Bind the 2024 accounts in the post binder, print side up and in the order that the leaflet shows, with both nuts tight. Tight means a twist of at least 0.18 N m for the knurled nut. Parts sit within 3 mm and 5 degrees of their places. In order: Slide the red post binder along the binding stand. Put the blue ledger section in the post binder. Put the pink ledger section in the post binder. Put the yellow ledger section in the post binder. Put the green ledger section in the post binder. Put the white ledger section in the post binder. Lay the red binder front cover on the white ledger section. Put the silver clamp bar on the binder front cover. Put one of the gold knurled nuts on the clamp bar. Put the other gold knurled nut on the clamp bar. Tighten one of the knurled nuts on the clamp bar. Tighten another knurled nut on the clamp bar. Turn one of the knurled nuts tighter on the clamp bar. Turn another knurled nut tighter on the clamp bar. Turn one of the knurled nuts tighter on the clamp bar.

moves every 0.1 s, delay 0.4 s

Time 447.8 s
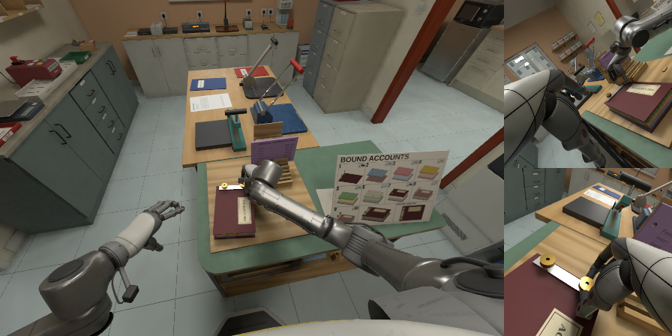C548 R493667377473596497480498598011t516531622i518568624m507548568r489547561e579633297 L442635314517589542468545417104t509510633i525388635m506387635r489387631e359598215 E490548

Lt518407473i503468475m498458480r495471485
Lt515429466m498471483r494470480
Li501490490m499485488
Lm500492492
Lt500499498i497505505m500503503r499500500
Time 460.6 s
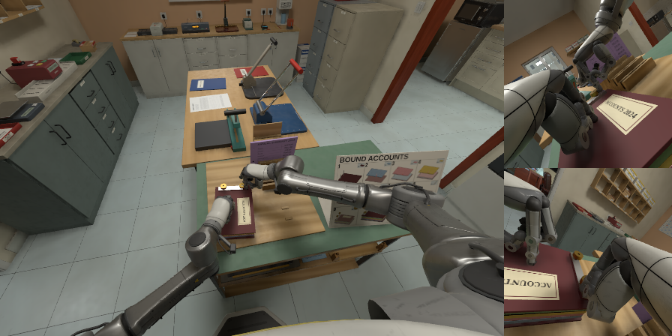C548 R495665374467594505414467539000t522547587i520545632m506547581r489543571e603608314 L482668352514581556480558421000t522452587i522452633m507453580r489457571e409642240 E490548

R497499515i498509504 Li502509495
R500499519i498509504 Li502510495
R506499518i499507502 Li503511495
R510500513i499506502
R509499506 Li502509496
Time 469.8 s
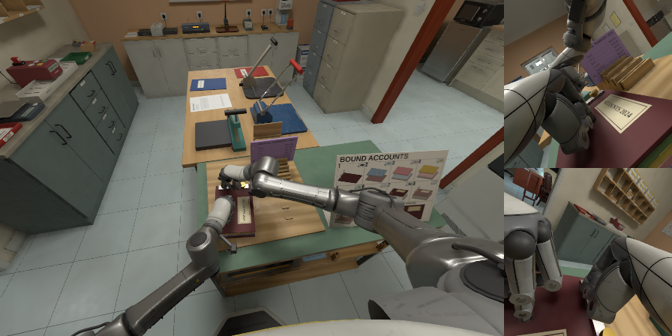C548 R473665373466594505414467539000t522546587i520545632m506547581r489543571e585616316 L482668352515581556480558421000t522452587i519451634m507453580r489457571e410642240 E490548

R504499514i499504501
R506500511i499503501 Li502511495
R508499507i500499500 Li503511495
R509499503i501496499
R510500501i501494498 Li503512495
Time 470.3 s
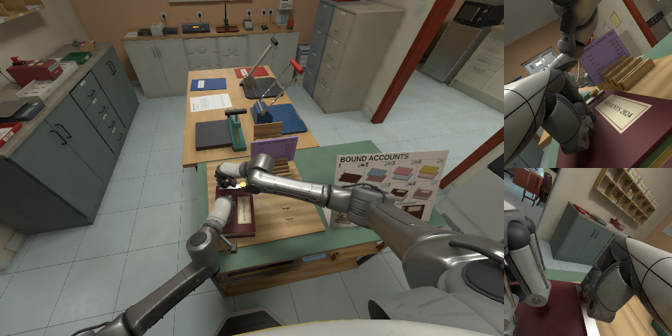C548 R469664377466594505414467538000t522547587i518555636m506547581r489543571e582614319 L483668352515581556480558421000t522452587i519451633m507453580r489457571e410642240 E490548

R509500498i501497499
R508500494i500497499 Li502510495
R506500490
R504499488i501494498 Li502510495
R500499485i501492498 Li501509496
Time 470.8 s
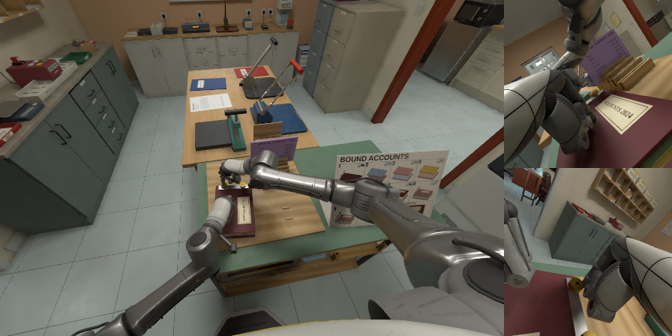C548 R474664380466594505414467539000t522547587i518556636m506547581r489543571e584611321 L483668352515581556480558421000t522452587i519452633m507453580r489457571e410642240 E490548

R496500483i502490497 Li501508496
R490500482i501494498 Li499507496
R487500485i501493498 Li495504498
R487499493i500499500 Li496505497
R487500498 Li499504498
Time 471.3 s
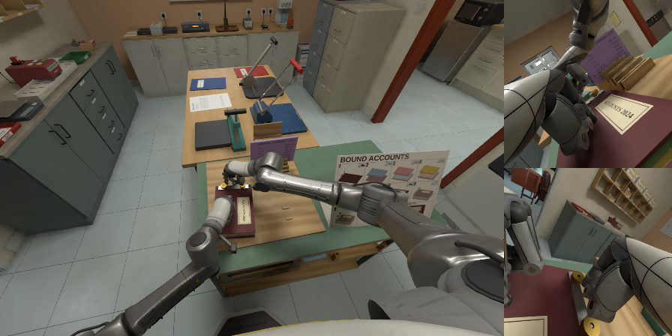C548 R478664377467594506414467539000t522547587i518556636m506547581r489543571e588612317 L482668351514582556480558421000t522454587i521453633m507453580r489457571e409642239 E490548

R488500502
R489500506i499507503 Li500505498
R492500510
R495500514i498510504 Li499504498
R500500518i498511504 Li498502498
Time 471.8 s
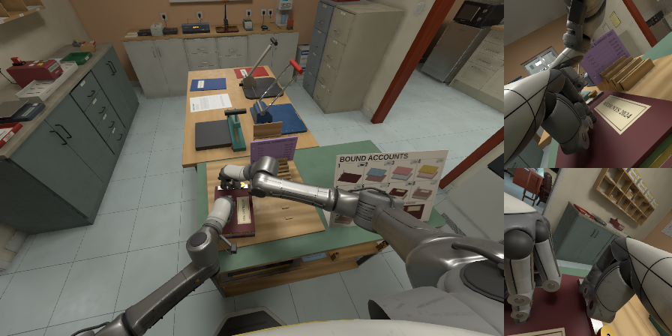C548 R472664373466594505414467539000t522547587i520542631m506547581r489543571e585616317 L483668352515581556480558421000t522452587i519452633m507453580r489457571e410642241 E490548

R504500517i498510503
R509500514i499506502 Li498504498
R512499510i499505501 Li499506498
R514500505i499502500 Li497502499
R513500501i500499499 Li499505498
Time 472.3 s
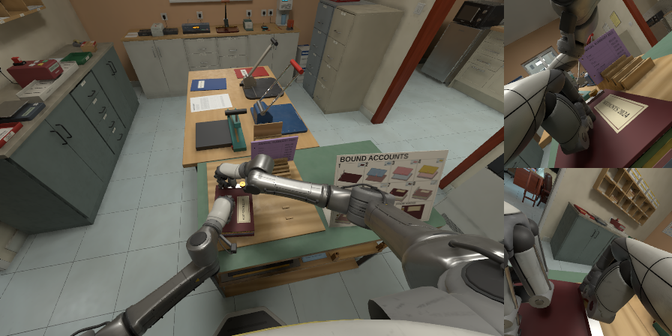C548 R469665376466594505414467538000t522547587i519549633m506547581r489543571e582614320 L483669352515581556480558421000t522452587i518448634m507453580r489457571e410642241 E490548

R512501497i500496499 Li500507497
R511501494 Li499506497
R509501490 Li500508497
R506500486
R501500483i501489497 Li501508497
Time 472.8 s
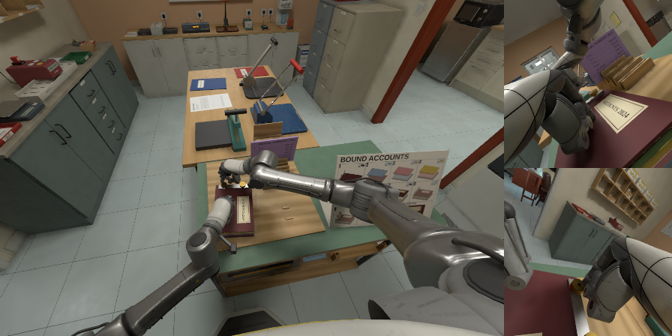C548 R473664380466594505414467538000t522547587i517560637m506547581r489543571e584611321 L483668351515581556480558421000t522452587i519448634m507453580r489457571e410642240 E490548

R496500481i502488497 Li501509496
R490500481i502490497 Li502509496
R489500488i501495498
R489500495i500499500 Li502510495
R489501499i499502501
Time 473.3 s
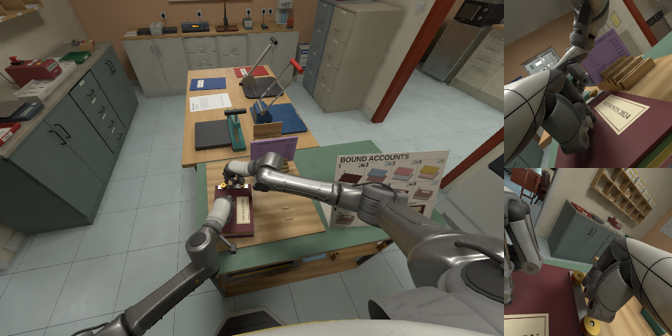C548 R477664378467594506414467539000t522547587i517560637m506547581r489543571e588613317 L482668351515581556480558421000t522452587i519451633m507453580r489457571e410642239 E490548

R491500502i499504501 Li500511495
R492499505 Li501510496
R493499508 Li502510495
R495500511
R500500513i499508503 Li502511495
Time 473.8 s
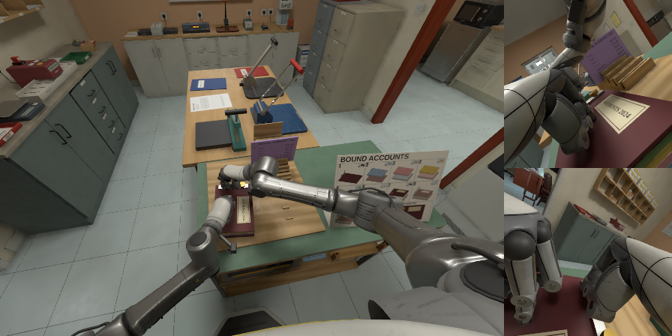C548 R472665373466594505414467539000t522547587i519548633m506547581r489543571e586616316 L483668352515581556480558421000t522452587i519450634m507453580r489457571e410642240 E490548

R505499516i498509504 Li503513494
R510500516i499507503 Li503513495
R511500511i499500500 Li503514494
R507499505i499500500 Li503511495
Ri500498499
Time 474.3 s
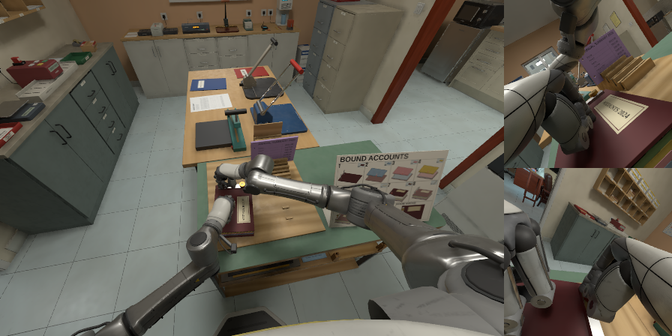C548 R469665375466594504414467538000t522547587i520544631m506547581r489543571e581615319 L483668352515581556480558421000t522452587i519450634m507453580r489457571e410642241 E490548

Ri500498499
Ri501495498 Li501508496
R502500499i501494498 Li501508496
R504500500i501493498
R508500501 Li502511495
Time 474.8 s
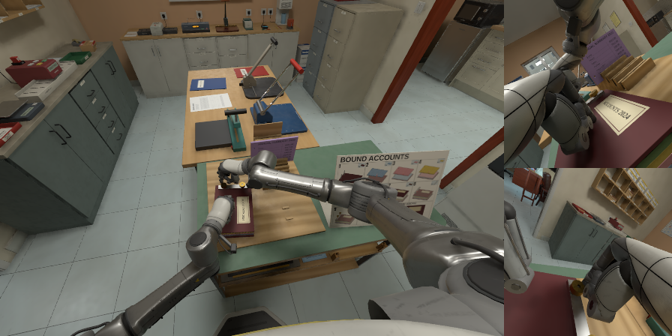C548 R472665380466594505414467539000t522547587i517558636m506547581r489543571e583612321 L483668352515581556480558421000t522453587i519452633m507453580r489457571e410642240 E490548

R510499499i501492497
R510500495i501491497
R508500490i502490497
R505499487i502489496
R500499484i502488496 Li500509496
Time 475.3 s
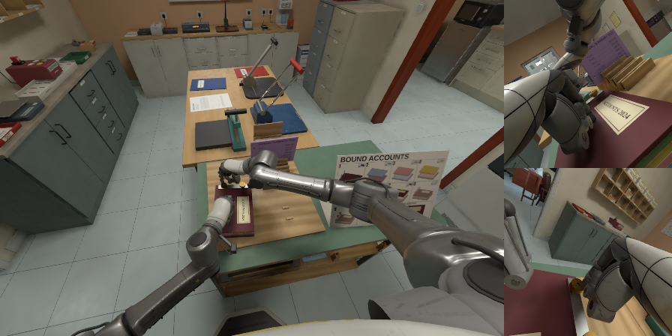C548 R473665381466594505414467538000t522547587i518558636m506547581r489543571e584611321 L483668352515581556480558421000t522452587i519451633m507453580r489457571e410642240 E490548

R495500483i501495498 Li500509495
R492500486i500497499 Li500508496
R491500491i500502501
R490500495i499504502 Li502511495
R489500498i499506503 Li503512495
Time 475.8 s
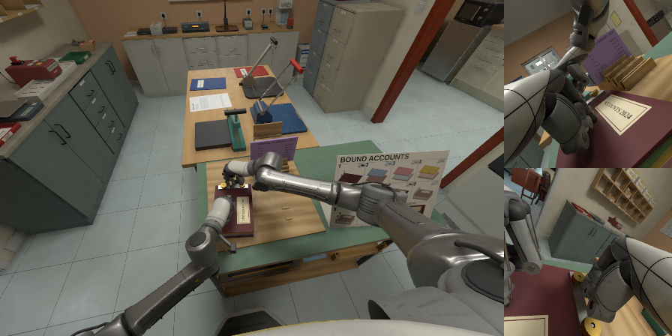C548 R477665377466594505414467539000t522547587i520546632m506547581r489543571e587613318 L482668351514581556480558421000t522452587i520452633m507453580r489457571e409642239 E490548

R489499502i499507503
R490499505i499506502 Li502511495
R492499509i499505502 Li502510495
R496499511i498507503 Li502509495
R500499514i498510503 Li500508496
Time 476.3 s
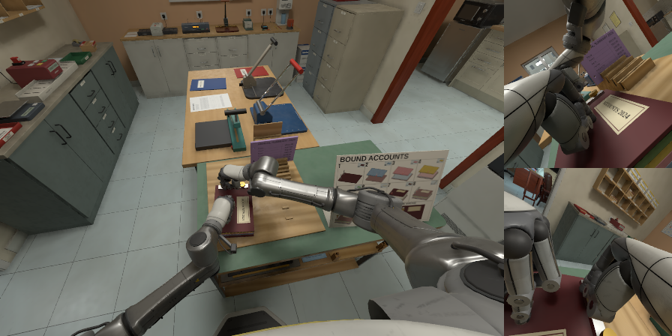C548 R472665373466594505414467539000t522547587i520545632m506547581r489543571e585616317 L482668352515581556480558421000t522452587i519451633m507453580r489457571e410642240 E490548

R505499514
R508500511i499504501
R510500508 Li502510496
R511500505 Li502510495
R512500502i500499500 Li502511495
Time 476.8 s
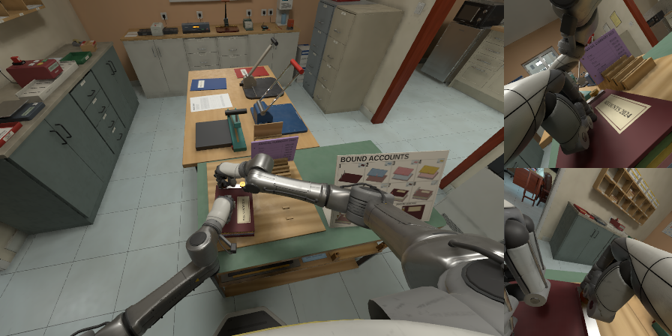C548 R469665376466594505414467538000t522547587i518552635m506547581r489543571e581614320 L483668352515581556480558421000t522452587i521450634m507453580r489457571e411642241 E490548

R511500498
R510500494i500497499 Li502512494
R507499490i501494498 Li502512494
R504499488i501491497
R500499485i502488497
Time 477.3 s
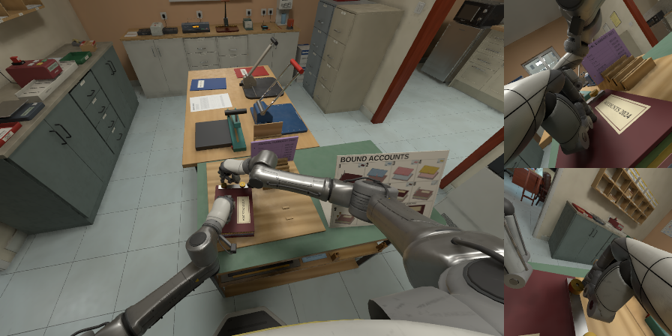C548 R472665381466594505414467538000t522547587i518557636m506547581r489543571e584611321 L482668352515581556480558421000t522452587i520451633m507453580r489457571e410642240 E490548

R495499482i502487496 Li503511495
R490499483i501493498
R488499488
R489500495i499503501 Li502510495
R489501498 Li502509495
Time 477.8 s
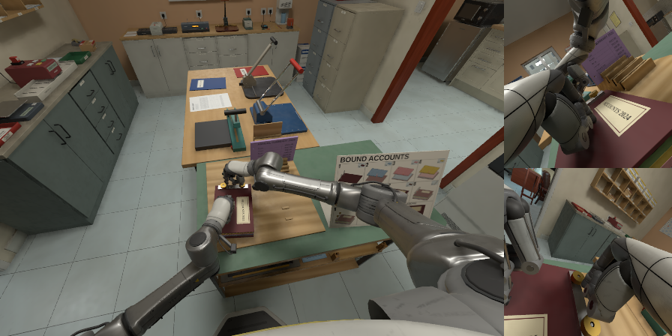C548 R477665378467594506414467539000t522547587i518555635m506547581r489543571e588613317 L482668351515581556480558421000t522452587i519454632m507453580r489457571e409642239 E490548

R489500502i499504502
R490500506 Li502511495
R492500510i499506502
R495500512i498511504 Li502513494
R497500515i497514506 Li503511495
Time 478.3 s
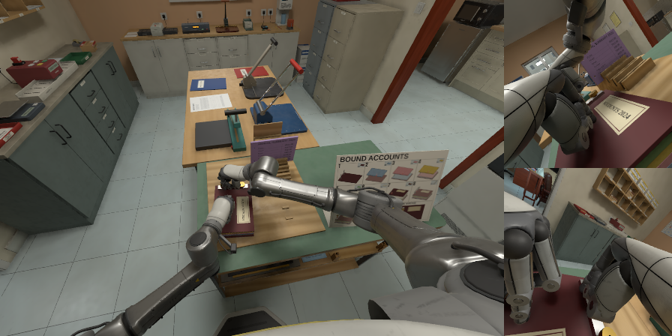C548 R473665373466594505414467539000t522547587i520545632m506547581r489543571e585616317 L482668352515581556480558421000t522452587i519452633m507453580r489457571e410642240 E490548

R497498518i497517507 Li502511495
R498490517i497516506
R499482508500498499500i499503501 Li502510495
R501482501501491495500i500497499e502467524 Li501508496
R503487497502484491500i501494498
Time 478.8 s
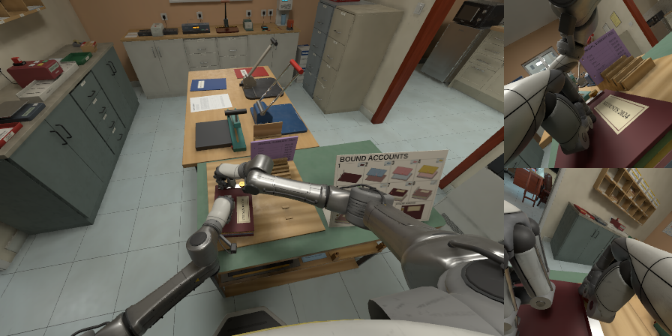C548 R468665376466594505414467539000t522547587i520543631m506547581r489543571e580615320 L482668353515581556480558421000t522452587i519451633m507453580r489457571e410642241 E490548

R504491497502481489500 Li502510496
R505495496501480488500
R504496496501480487500i500499500 Li502509496
R504496495501479487500i500499500 Li501507496
R504496494501479488500i500499500
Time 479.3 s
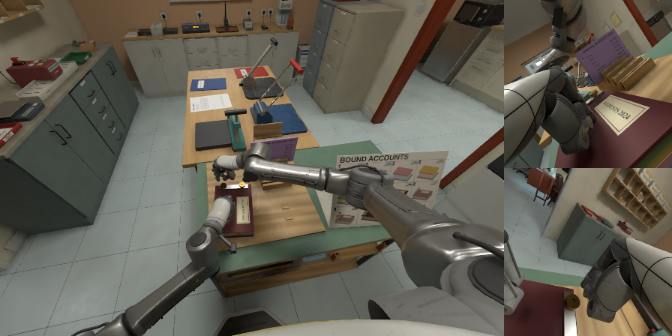C548 R468659380470595504409471531000t522547587i518555635m506547581r489543571e580602329 L482669352515581556480558421000t522452587i519452633m507453580r489457571e410642240 E490548

R503496494501481489500i500501500 Li500507497
R502497497500488492500i500501500 Li500506497
R501499499500495497500 Li501507497
Ri500502501
Ri500502501
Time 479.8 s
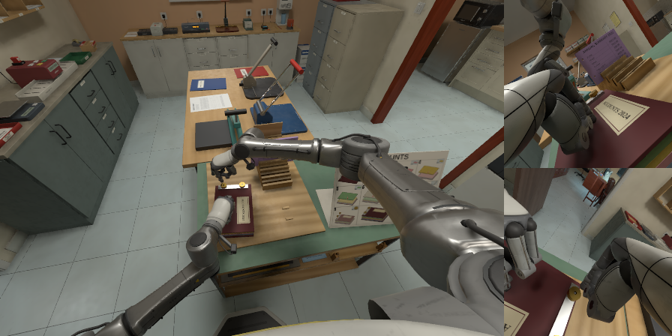C548 R471658377493600500401493492000t522547587i519551634m506547581r489543571e572586339 L483669352515581556480558421000t522452587i519452633m507453580r489457571e410642240 E490548

hold
hold
hold
R500500500
hold
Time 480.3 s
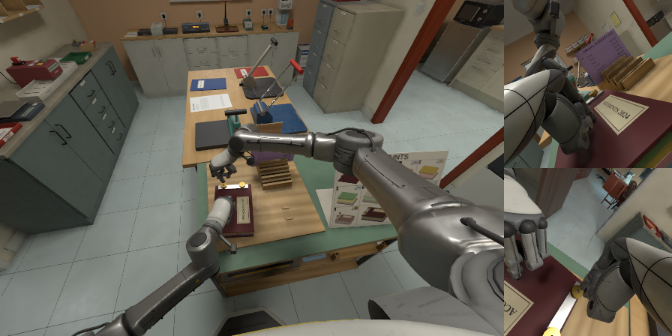C548 R472657377499600500402499481000t522547587i519551634m506547581r489543571e569584341 L483669352515581556480558421000t522452587i519452633m507453580r489457571e410642240 E490548

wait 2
Rt500501502i499504501 Li501508496
Rt498500516i497518504
Rt494483539i497539504
Rt488454544i498551500
Rt489447529
Rt493461508i500527495 Li502509496
Rt497482498
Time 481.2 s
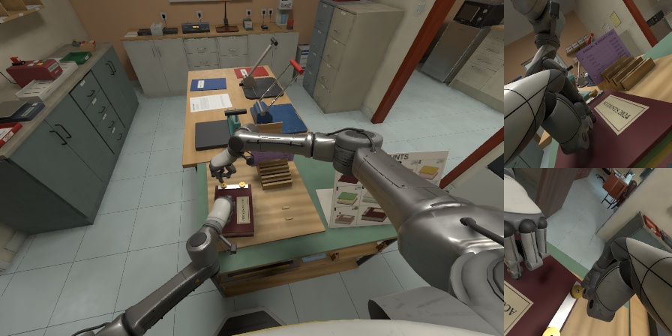C548 R472657377499600500402499481000t522548597i517561637m506547581r489543571e568584341 L483669352515581556480558421000t522452587i519452633m507453580r489457571e410642240 E490548

Rt499493498 Li502510495
Li500511495
Rt500504500i500496501 Li501512494
Rt501508501i500492501 Li503513494
Rt502511501i500490501 Li503511495
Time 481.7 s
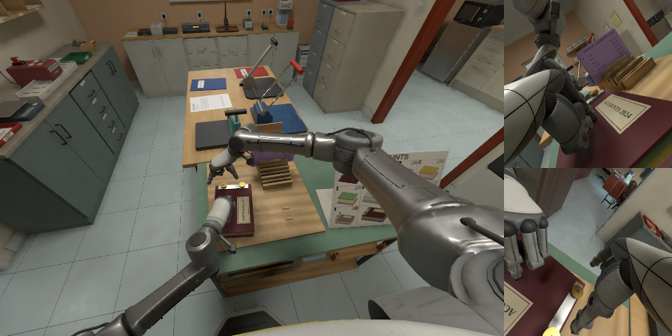C548 R472657377499600500402499481070t509492634i516611635m506547581r489543571e569584341 L482669352515581556480558421000t522452587i522451634m507453580r489457571e410642240 E490548

Rt502511500i500494499 Li503511495
Rt502510500 Li502509496
Rt502510500i500500498 Li502508496
Rt502510500i500497499
Rt502511500i500493500 Li500507496
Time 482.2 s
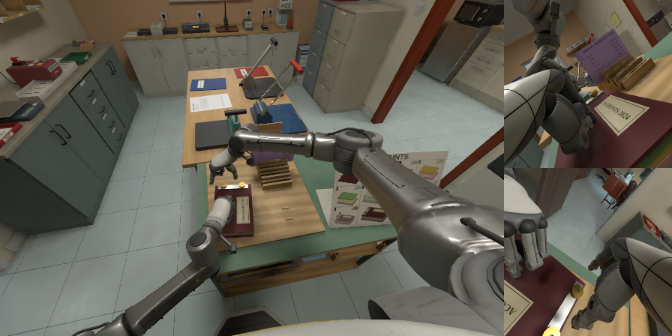C548 R472657377499600500402499481056t510500634i516598638m506547580r489543571e568584341 L483669352515581556480558421000t522452587i519453633m507453580r489457571e410642240 E490548

Rt502510500i500490500 Li497509496
Rt501509500i500490500
Rt501508500i500489500
Ri500489500 Li502508496
Rt499497500i500498500
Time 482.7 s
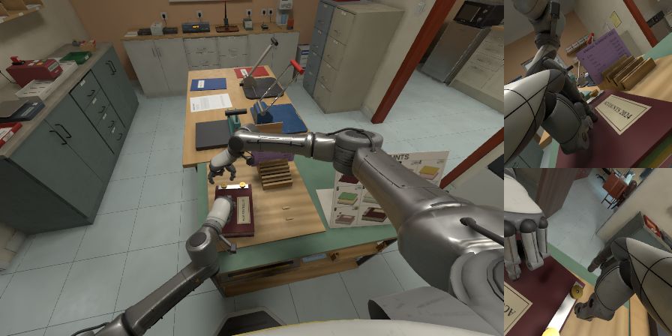C548 R472657377499600500402499481037t513516634i516593636m506547580r489543571e569584340 L483669351515581556480558421000t522452587i520452633m507453580r489457571e411642240 E490548

Rt500503499i501493499m501501498r500500499 Li501507496
Rt500499500i500496500m500501500r499500500 Li498507497
Ri500498500r500500501 Li499509496
Rt500504500i500495499m500499500r500500499 Li501507497
Rt500500501i499499500m500500501r501500500 Li500506497
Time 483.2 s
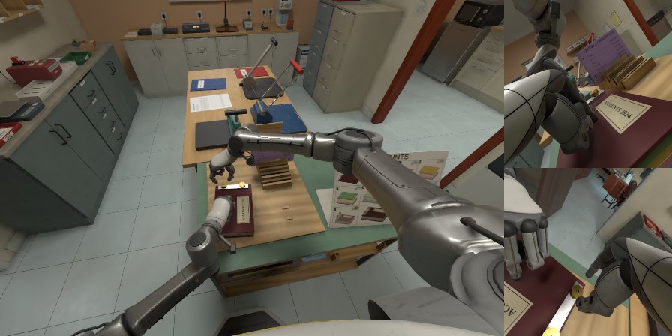C548 R472657377499600500402499481024t514523634i516580636m506546580r489543571e569584341 L482669352515581556480558421000t522452587i522452633m507453580r489457571e410642240 E490548

Rt500501500i500498500 Li500505497
Rt500504499i500495499m500500499r500500499 Li500506497
Rt500501500i499500500m500501500r499500500 Li500505497
Ri499501500m500500501
Rm500500501r500500501 Li500506497
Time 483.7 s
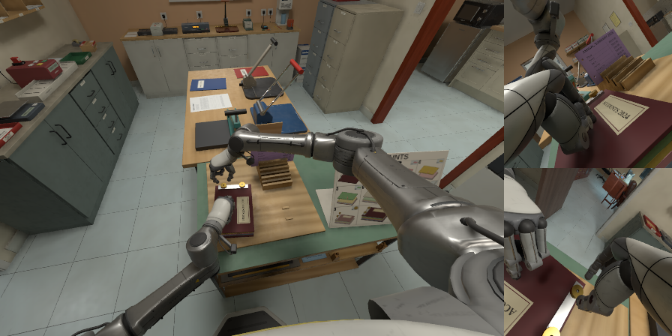C548 R472657377499600500402499481019t514526634i517575635m507547580r490543571e568584341 L483669351515581556480558421000t522452587i519452633m507453580r489457571e410642240 E490548

Ri500501500 Li500505498
hold
R500504500 Li500507497
R499512500 Li501508496
R498516500 Li501509496
R499514500 Li502509496
R500511500
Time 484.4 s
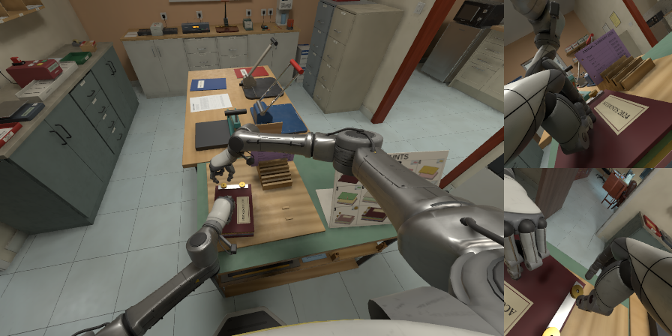C548 R472657377499600500402499481019t515526634i516575635m507547580r489543571e568584341 L483669351515581556480558421000t522452587i519451633m507453580r489457571e410642240 E490548

R501510500 Li502509496
R500507499 Li501510495
R500503499
R501502499 Li500512494
Li502509496
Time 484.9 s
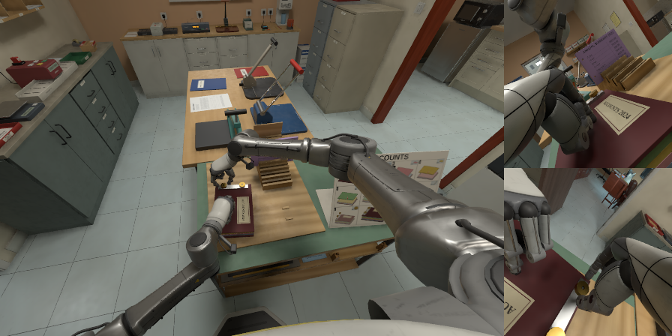C548 R472664377499600500402499481019t515526634i516575635m507547580r489543571e566588339 L482669352515581556480558421000t522452587i521452633m507453580r489457571e410642240 E490548

Rt500499500
Rt501503500i500497500
R501502499t501505500i500495500
R502501499
Rt501505500i500499500
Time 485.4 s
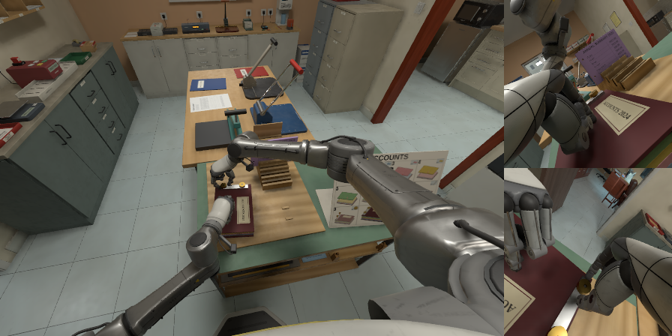C548 R471665377499600500402499481018t515527634i516575635m507547580r489543571e565589339 L482669352515581556480558421000t522452587i519453633m507453580r489457571e410642240 E490548

R501502499t501505500
Rt501505500
R501502499500510499500t501505500i500499500
R500503499500528499500t501506500e519514492
R500503498499542500500t501512496i501488497m500500499r500500499e524530482 Li501508496
